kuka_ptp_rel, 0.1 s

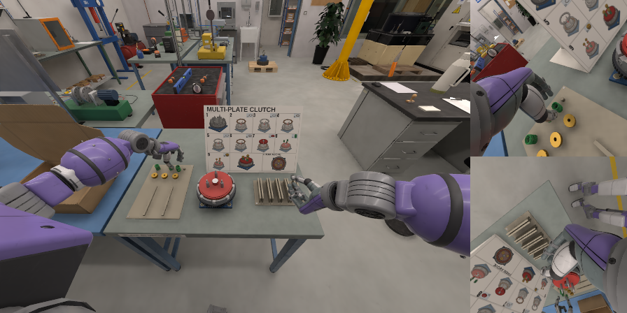R joints 89 57 -108 128 49 -44 -125, 410 -91 1021, 75 57 -33, -36 -6 -93, 14, tips 14 23 124, 24 50 125, 7 52 125, -10 43 56. L joints 34 59 -34 81 65 -46 -4, 489 394 921, 0 0 -100, -98 21 0, 32, tips 15 -23 124, 23 -70 125, 6 -70 125, -10 -40 66. Torso joints 539. Base. Head 14 45. Camera 83 19 1437, 69 17 -70, 24 -97 0

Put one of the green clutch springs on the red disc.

R: GRIP(13.6)
L: PTP_REL {A1 -0.08, A2 -0.18, A3 -0.05, A4 -0.27, A5 -0.04, A6 0.22, A7 -0.17}
L: GRIP(32.7)
